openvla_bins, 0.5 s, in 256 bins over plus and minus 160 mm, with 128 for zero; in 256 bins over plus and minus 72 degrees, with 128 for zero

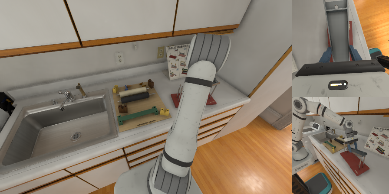R 382 -84 808, 43 62 66, 12 68 -72, 56. Base. Camera 649, 0 -72 -69

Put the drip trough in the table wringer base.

128 166 167 128 129 129 106 128 128 128
